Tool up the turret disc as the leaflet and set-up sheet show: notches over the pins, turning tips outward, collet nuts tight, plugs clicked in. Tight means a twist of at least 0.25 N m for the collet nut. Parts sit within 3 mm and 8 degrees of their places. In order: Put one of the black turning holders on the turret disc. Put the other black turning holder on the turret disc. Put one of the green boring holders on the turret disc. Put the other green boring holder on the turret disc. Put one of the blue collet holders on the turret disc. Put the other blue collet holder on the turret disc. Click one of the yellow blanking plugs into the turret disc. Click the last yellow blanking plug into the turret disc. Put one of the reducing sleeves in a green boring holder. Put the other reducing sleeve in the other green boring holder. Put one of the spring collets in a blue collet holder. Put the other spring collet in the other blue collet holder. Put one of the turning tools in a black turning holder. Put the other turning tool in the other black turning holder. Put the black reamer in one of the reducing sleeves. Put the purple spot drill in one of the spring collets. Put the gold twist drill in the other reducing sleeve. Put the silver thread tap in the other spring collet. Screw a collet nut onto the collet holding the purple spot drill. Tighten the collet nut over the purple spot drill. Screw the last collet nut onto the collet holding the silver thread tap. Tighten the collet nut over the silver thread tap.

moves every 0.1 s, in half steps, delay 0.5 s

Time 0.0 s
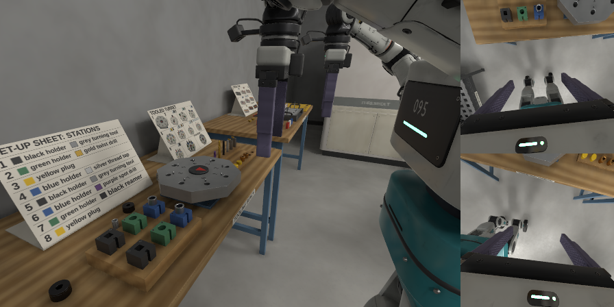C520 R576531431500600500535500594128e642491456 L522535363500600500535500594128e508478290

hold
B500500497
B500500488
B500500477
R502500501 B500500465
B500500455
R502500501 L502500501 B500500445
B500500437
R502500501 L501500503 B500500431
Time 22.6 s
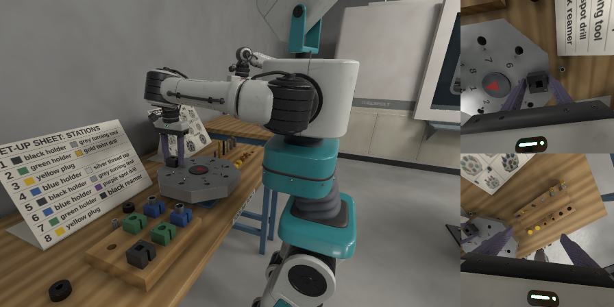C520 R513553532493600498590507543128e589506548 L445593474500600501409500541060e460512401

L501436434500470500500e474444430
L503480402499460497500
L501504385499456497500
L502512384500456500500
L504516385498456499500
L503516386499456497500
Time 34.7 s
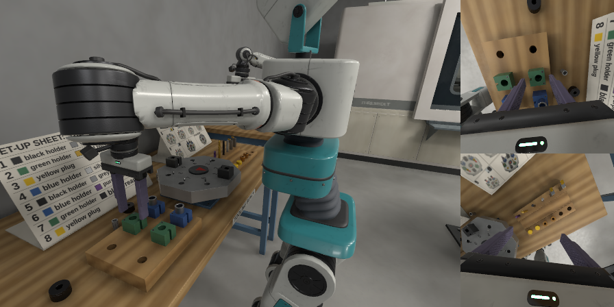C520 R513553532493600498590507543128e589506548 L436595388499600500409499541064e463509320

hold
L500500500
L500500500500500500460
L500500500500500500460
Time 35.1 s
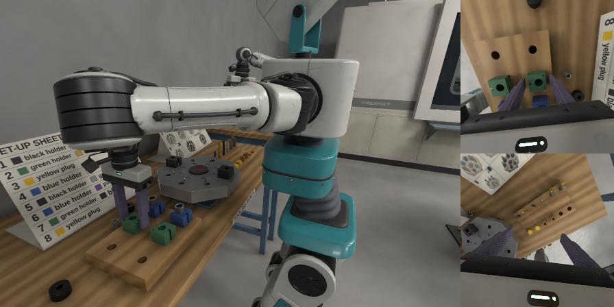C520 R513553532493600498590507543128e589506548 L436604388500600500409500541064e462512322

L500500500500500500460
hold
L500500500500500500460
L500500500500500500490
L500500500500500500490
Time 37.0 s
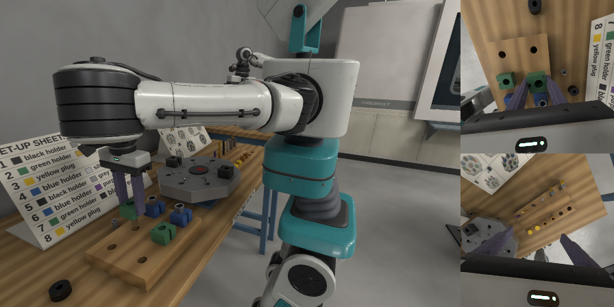C520 R513553532493600498590507543128e589506548 L436592388501600500409500541046e464509320

L504402506500550500500
L523406531499560502500
L548442558500562500500
L562472578500564500500
L568490590500564500500
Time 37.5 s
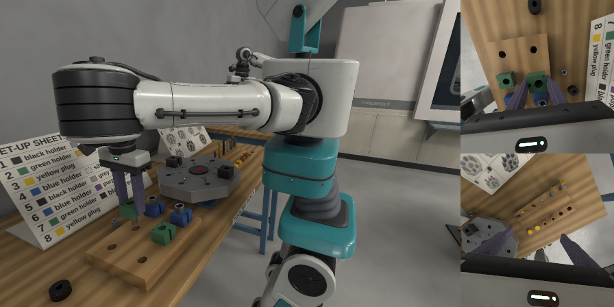C520 R513553532493600498590507543128e588506548 L436591388501600500410501544046e464508320

L573496593500562500500e467482579
L573496593501562498500e470482586
L572496592501562498500e475486594
L572498592503562499500e481490595
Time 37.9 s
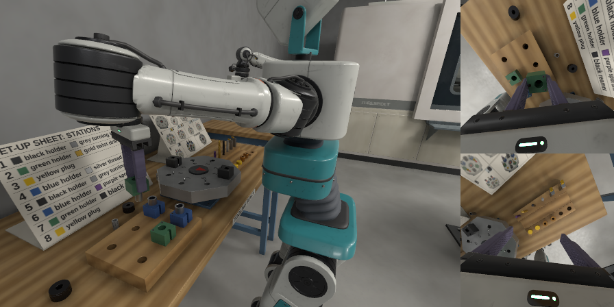C520 R513553532493600498590507543128e588506548 L442575397500600500439500579046e461502326

L572496592503562499500e488494600
L572498590500562500500e494494606
L572496592502562501500e504494608
L572496592502564501500e511500607
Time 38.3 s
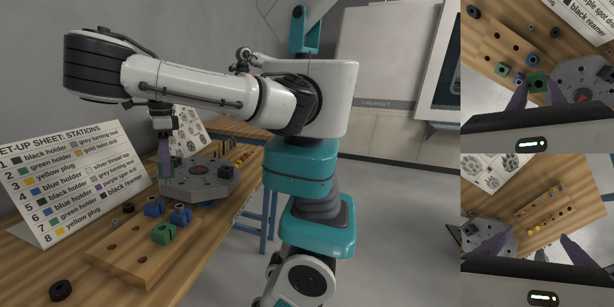C520 R513552532493600498590507543128e588506548 L456574415500600499477501597046e455499340

L570496591503564499500e519502604
L570498591501562498500
L572496592502562501500
L570502586502562501500
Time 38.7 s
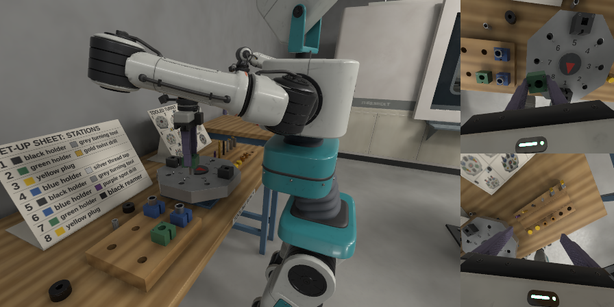C520 R513553532493600498590507543128e588506548 L474575437500600499530501595046e452497369

L557528571503558499500
L538552551503550499500
L518540526502530501500
hold
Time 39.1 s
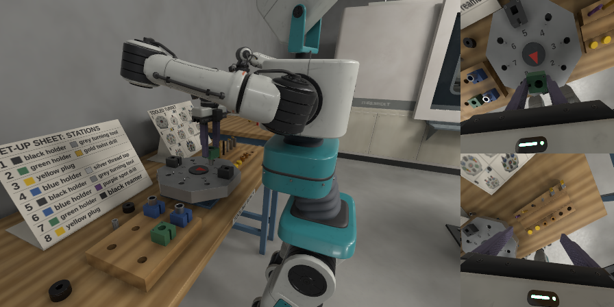C520 R513553532493600498590507543128e588506548 L487575455501600499567500574046e456498388

hold
hold
L498498499
hold
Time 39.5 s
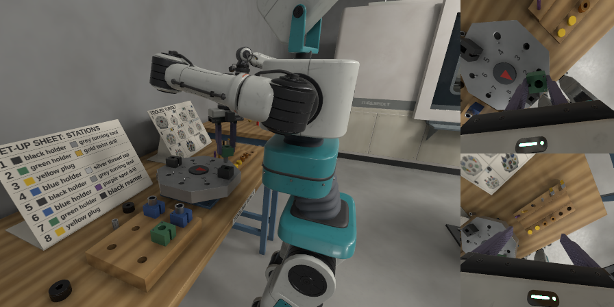C520 R513553532493600498590507543128e588506548 L500581471501600499592500538046e464504406

L499498497
hold
L498498499
hold
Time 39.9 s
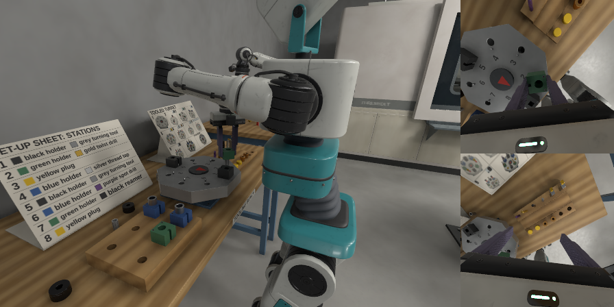C520 R513553532493600498590507543128e589506548 L500583472500600500594500535046e464505407

hold
hold
L502504501
L501510503
L502512501
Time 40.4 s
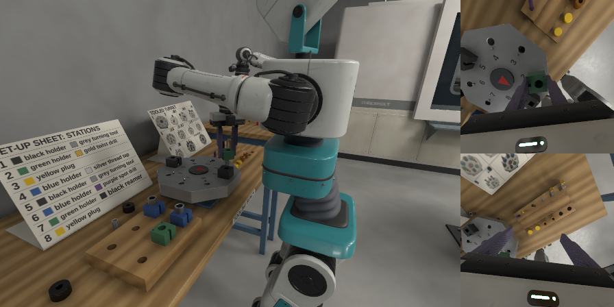C520 R513553532493600498590507543128e589506548 L500583472500600500594500535046e464505407

L500508500
L500504500
hold
hold
hold
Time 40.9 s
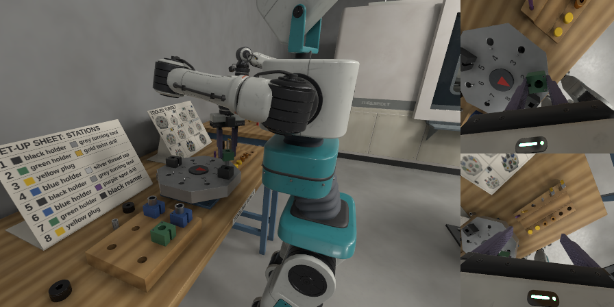C520 R513553532493600498590507543128e589506548 L500585472500600500594500535046e464506407

hold
hold
L503494499
hold
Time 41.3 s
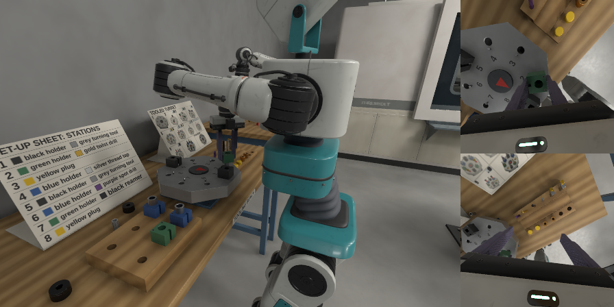C520 R513553532493600498590507543128e589506548 L500586472500600500594500535046e464507407

L502496501498500499500
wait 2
L503514499
L503532499
L503532499
L502522501501500498514
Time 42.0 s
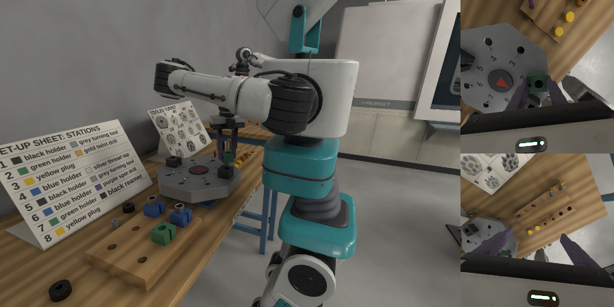C520 R513553532493600498590507543128e589506548 L500586472500600499594500535046e465507408

L502510501
hold
hold
hold
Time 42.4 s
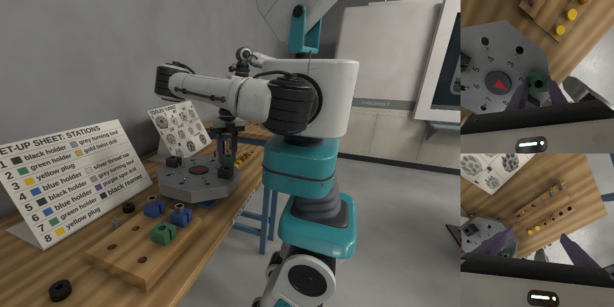C520 R513553532493600498590507543128e589506548 L500592472500600499594500535046e465510408

hold
hold
hold
L500450500500496500504
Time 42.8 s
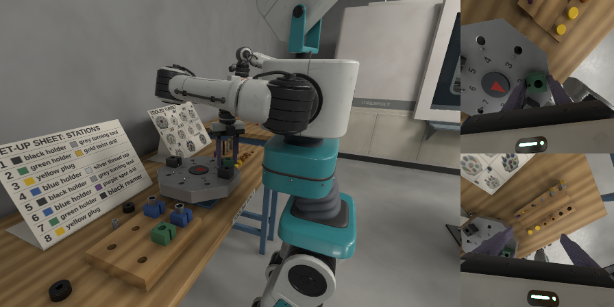C520 R513553532493600498590507543128e589506548 L500593473500600500594500535060e465511408

L496404494500490500500
L484412464500484500500
L471448431500480500500
L459478410498478499500e461472415
L453500398498478499500e461484401
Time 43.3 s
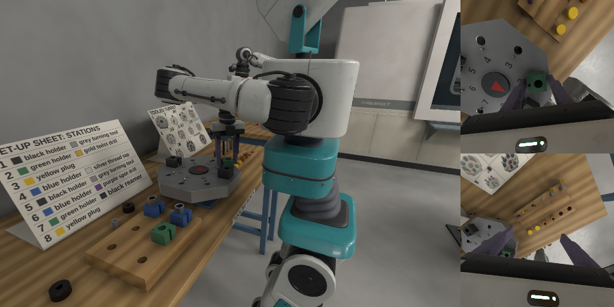C520 R513553532493600498590507543128e589506548 L500589473501600500593499536060e464509408

L452510391498478499500
L450510390498478499500
L450510390497478501500
L450512390497478501500
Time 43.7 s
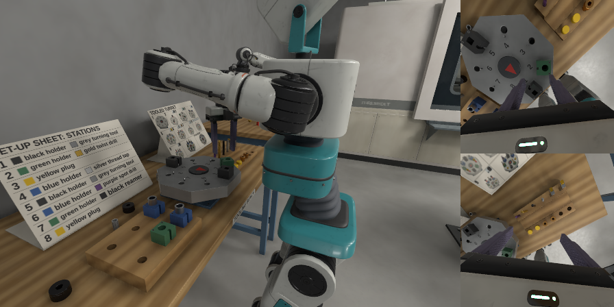C520 R513553532493600498590507543128e589506548 L495575460500600501587499549064e458500394

L452512391498478499500
L452512391498478499500e514512374
L450512390497478501500e526510375
L450510390497478501500e539516372
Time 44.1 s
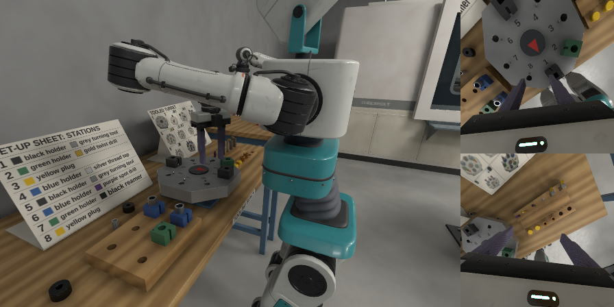C520 R513553532493600498590508543128e589506548 L484577436500600501578499562064e452500368

L452510391498478499500e551520378
L452510391498478499500
L450510392497478501500
L454520396497478501500
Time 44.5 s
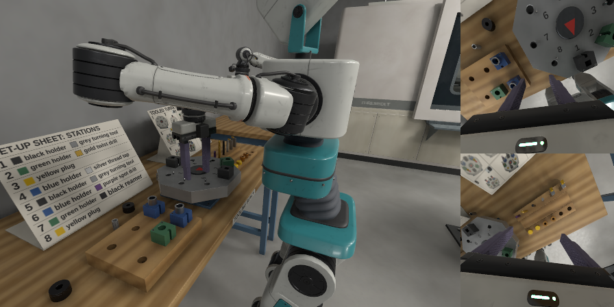C520 R513553532493600498590508543128e589506548 L474580412500600501566499575064e455503339

L468556427497480501500
L483584461497482501500
L493560483497488501500
L497520496
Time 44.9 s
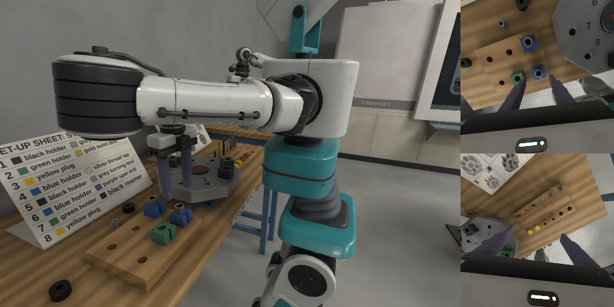C520 R513553532493600498590508543128e589506548 L465581391501600501555499584064e465507319

hold
L500500500
L500504500
L498524499500502500500
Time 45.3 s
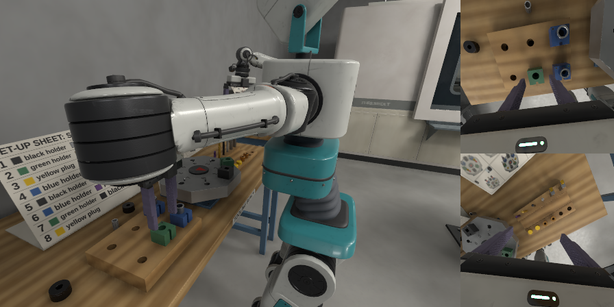C520 R513553532493600498590507543128e589506548 L459595378501600500542500591064e476514305

L497542501
L497542501
L500532500
L500518500
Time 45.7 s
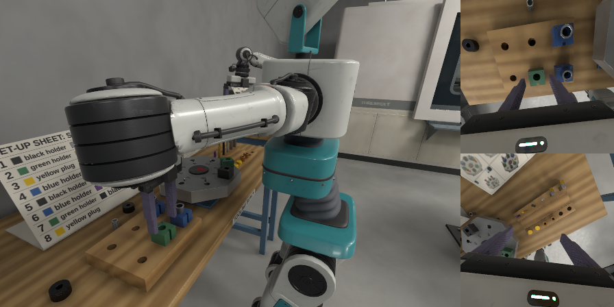C520 R513553532493600498590507543128e589506548 L459595378500600500541500591064e476514306

hold
hold
L500500500500500500460
L500500500500500500460
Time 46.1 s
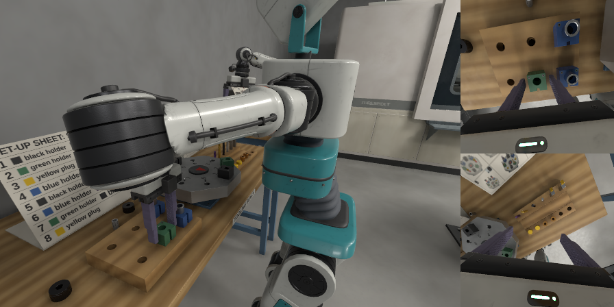C520 R513553532493600498590507543128e589506548 L459603378501600500542500591064e474516307

L500500500500500500460
hold
L500500500500500500460
L500500500500500500490
L500500500500500500490
L500500500500500500490
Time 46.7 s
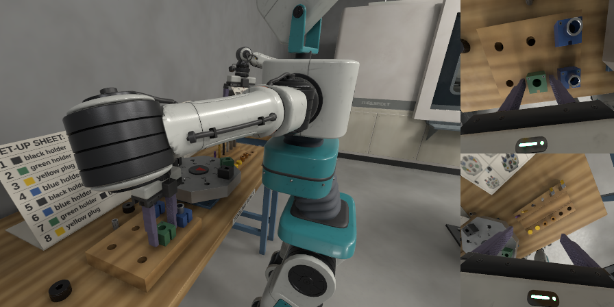C520 R513553532493600498590507543128e589506548 L459604378500600500542500591058e474516307

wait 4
Re500500500 L500452500e507484494
L500412500e512478488
L502430501e508486493
L502476501e503494499
L500494500
hold
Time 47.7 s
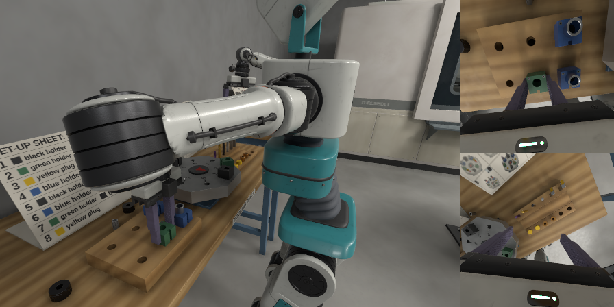C520 R513553532493600498590507543128e589506548 L459603378501600500542500591046e475515306

hold
L500452522500466500500
L501412549500432500500
L503422583499418502500
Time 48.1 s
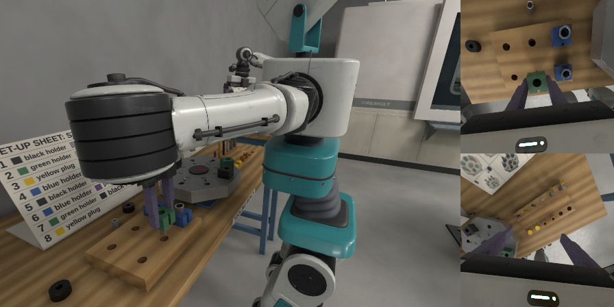C520 R513553532493600498590507543128e589506548 L459592378500600500542500591046e476513306

L505456606500416500500e429460597
L506482618503414499500e434462610
L506498622502412501500e442474617
L506508622502412501500e453484622
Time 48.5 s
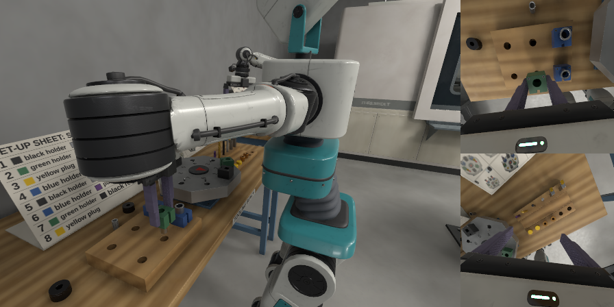C520 R513552532493600498590507543128e588506548 L459588379501600500533500595046e475512307

L504512622502414501500e466490623
L504518617502420501500e477496618
L504522608504430502500e488502605
L503514568504456502500
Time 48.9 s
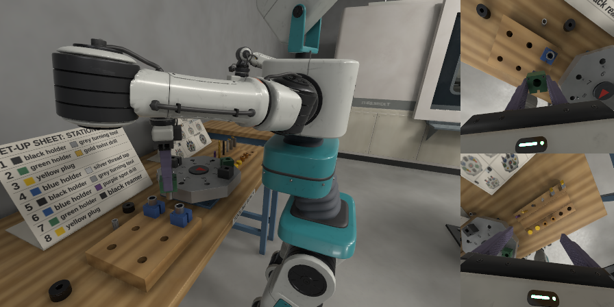C520 R513553532493600498590507543128e588506548 L459578404500600499462501593046e457503333

hold
hold
hold
hold
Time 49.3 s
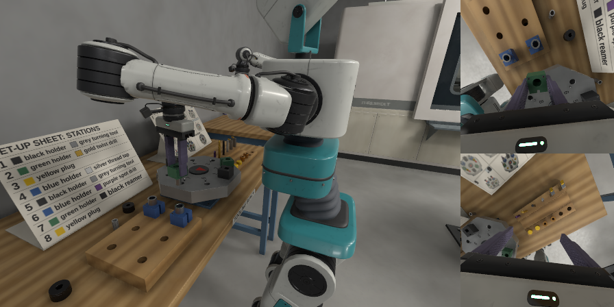C520 R513553532493600498590507543128e588506548 L460581430501600499415501553046e451502360

hold
L498504499
L496512500501498498500
L496514500
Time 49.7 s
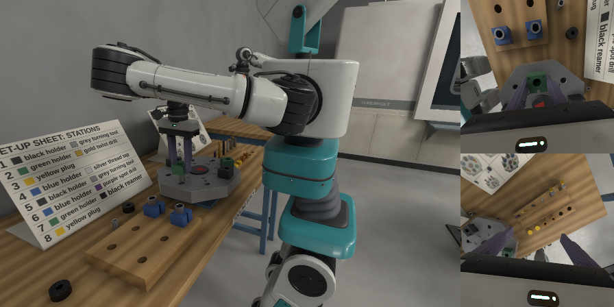C520 R513552532493600498590507543128e588506548 L461583435500600500409500542046e451502362

L498510499
L500504500
L500500500
hold
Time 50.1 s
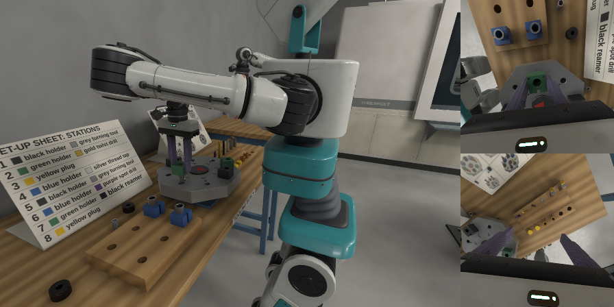C520 R513553532493600498590507543128e588506548 L460584435500600500409500542046e451503362

hold
L500516500
L499532502
L499530502
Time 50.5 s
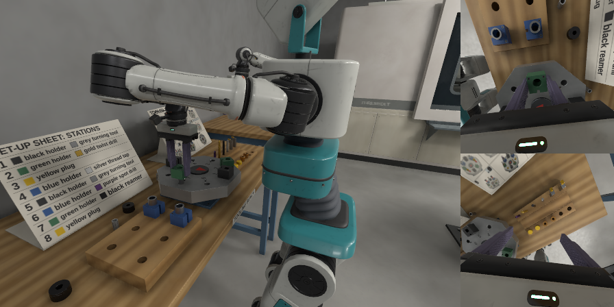C520 R513553532493600498590507543128e588506548 L460586435501600500409501541046e451504362

L499520502501500503514
L499510502
L499502502500500500500
hold
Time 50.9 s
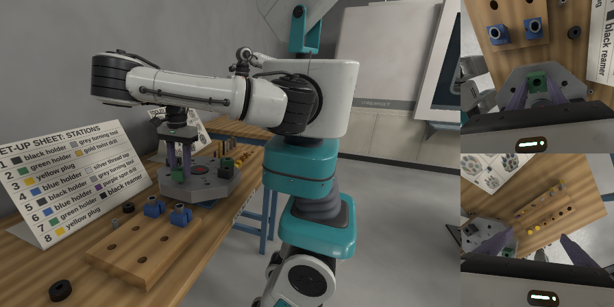C520 R513553532493600498590507543128e588506548 L460590435501600500409501541046e451506362

hold
hold
hold
hold
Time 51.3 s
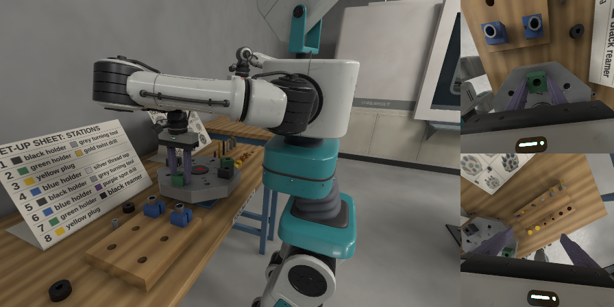C520 R513553532493600498590507543128e588506548 L460593436500600500409500542056e451508363

L493468488
L485442471500500500504
L473458450
L461490428
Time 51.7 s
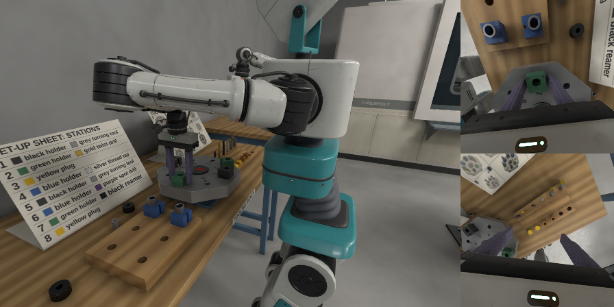C520 R513553532493600498590507543128e588506548 L460593436500600500409500542060e450508363

L455508419e513500422
L455514419
L457520422
L462524431
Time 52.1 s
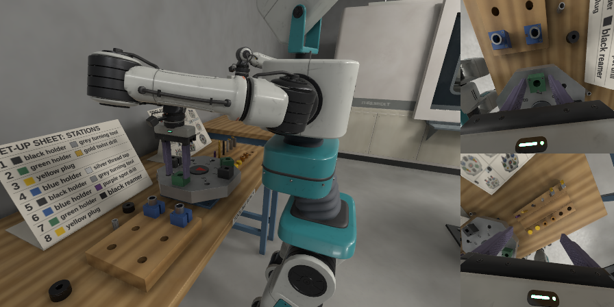C520 R513553532493600498590507543128e588506548 L457586431500600501409500542060e451505359

L476516458
hold
hold
hold
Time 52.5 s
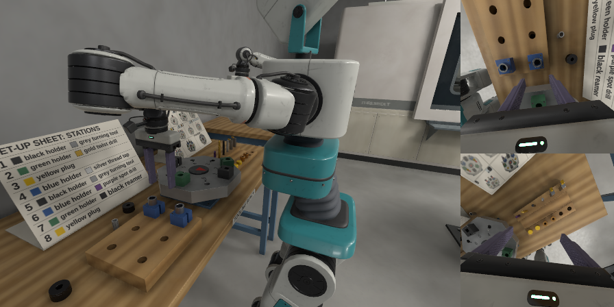C520 R513553532493600498590508543128e589506548 L447588412500600501409500542064e455506338

L500536500499500502500
L500568500
L500568500
L500548500499500502500
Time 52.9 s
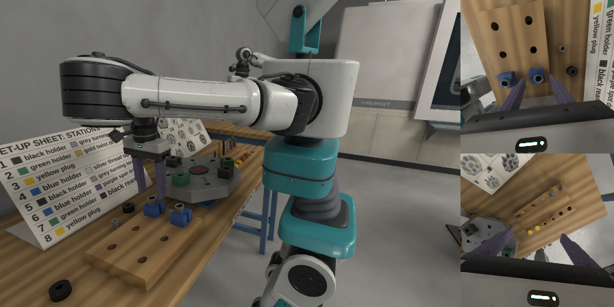C520 R513553532493600498590507543128e589506548 L444590406501600501409500542064e457508333

L502526501
L499508502500500500500
hold
L500498500500500500460
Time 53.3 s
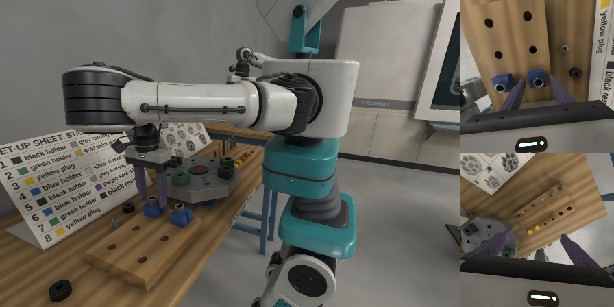C520 R513553532493600498590507543128e588506548 L444601406500600500409500542064e455512335

L503498499500500500460
L500500500500500500460
L500500500500500500460
L500500500500500500490
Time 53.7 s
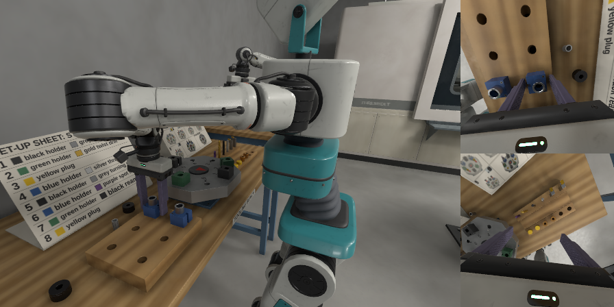C520 R513553532493600498590507543128e588506548 L444604406500600499409500542064e455513336

L500500500500500500490
L500500500500500500490
hold
hold
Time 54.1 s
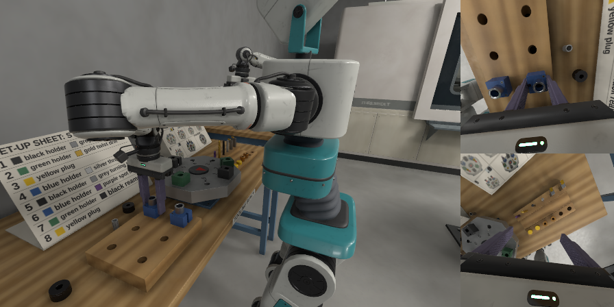C520 R513553532493600498590507543128e588506548 L444604406500600499409500542046e455513336

hold
hold
L500454500e503476493
L500414500e507456490
L499426502e505466494
L499468502
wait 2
L499460520500484500500
L500428542500466500500
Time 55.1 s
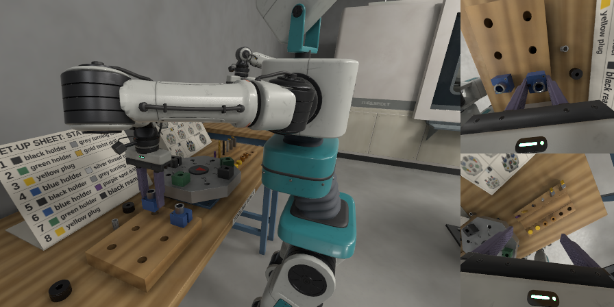C520 R512553532493600498590507543128e588506548 L444596406500600500409500542046e456509335

L500432569501458503500
L504456584501456503500
L504474595500458500500
L502484598500458500500
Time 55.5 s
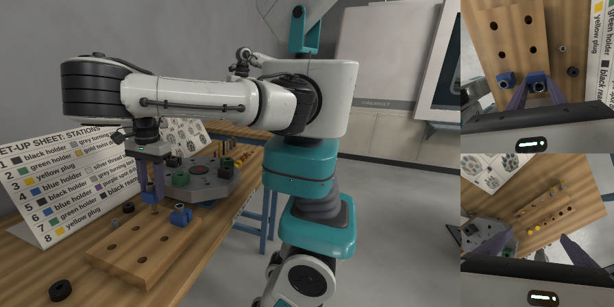C520 R513553532493600498590507543128e588506548 L444592406500600499408500540046e456507335

L502494598502456501500e496490598
L503500597502456501500
L502512589502460501500
L501524578501466503500
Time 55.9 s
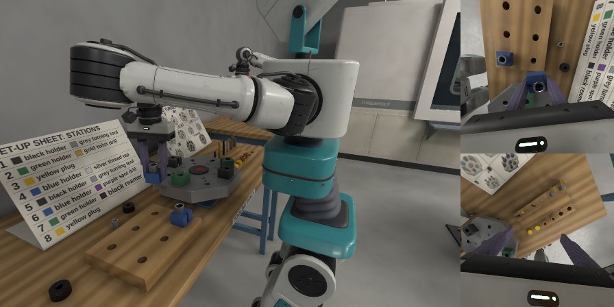C520 R513553532493600498590507543128e588506548 L444580422500600499400500510046e452502352

L500518547501480503500
hold
hold
hold
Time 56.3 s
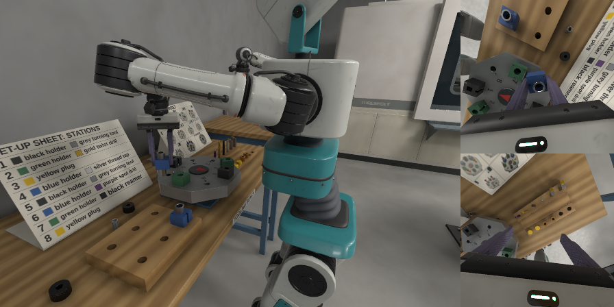C520 R513553532493600498590507543128e588506548 L445579444501600499403500477046e452502373

hold
hold
L500508500
L500518500
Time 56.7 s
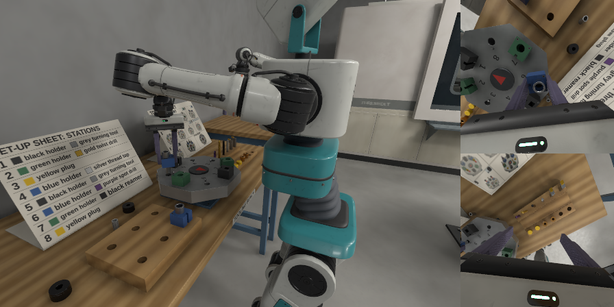C520 R513553532493600498590507543128e588506548 L445583452500600499406499465046e453503379

L500512500501502498500
L502500501
hold
hold
